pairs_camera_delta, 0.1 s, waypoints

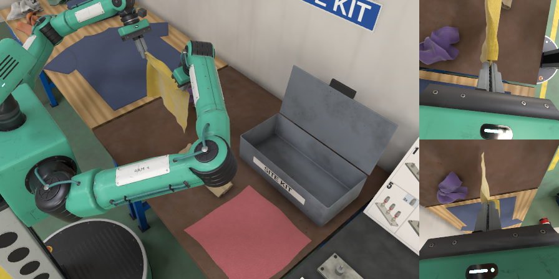R -89 -183 1219, -29 33 90, -79 45 -42, 2. L -250 -329 1363, 33 88 34, -78 46 -42, 2. Base. Camera 1012, -2 -70 -71

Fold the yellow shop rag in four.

R: position x=-32 y=+48 z=+11 rotation rx=+0.3 ry=-0.6 rz=+0.7 grip=-2 | L: position x=-32 y=+47 z=+10 rotation rx=+0.5 ry=+0.2 rz=+0.4 grip=+3 | base forward=+0 left=+0 turn_left=+0.0
